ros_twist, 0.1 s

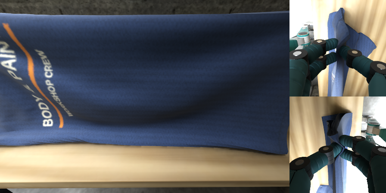R 370 -267 245, 0 0 -100, -100 -1 0, 0, tips 0 -3 145, 12 10 146, -12 10 146. L 370 343 247, -1 -1 -100, 100 1 -1, 0, tips 0 11 146, 12 -7 147, -12 -6 146. Base. Head 0 28. Camera 195 0 199, 88 0 -47, 0 -100 0

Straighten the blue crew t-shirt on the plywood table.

right_twist: {linear: {x: 0.000, y: 0.000, z: 0.000}, angular: {x: 0.00, y: 0.00, z: 0.00}}
right_gripper: {position: 0.000}
right_thumb: {thumb_x: 0.000, thumb_y: 0.000, thumb_z: 0.000}
right_index: {index_x: 0.000, index_y: 0.000, index_z: 0.000}
right_middle: {middle_x: 0.000, middle_y: 0.000, middle_z: 0.000}
left_twist: {linear: {x: 0.000, y: 0.000, z: 0.000}, angular: {x: 0.00, y: 0.00, z: 0.00}}
left_gripper: {position: 0.000}
left_thumb: {thumb_x: 0.000, thumb_y: 0.000, thumb_z: 0.000}
left_index: {index_x: 0.000, index_y: 0.000, index_z: 0.000}
left_middle: {middle_x: 0.000, middle_y: 0.000, middle_z: 0.000}
cmd_vel: {linear: {x: 0.000, y: 0.000}, angular: {z: 0.00}}
head: {pan: 0.00, tilt: 0.00}
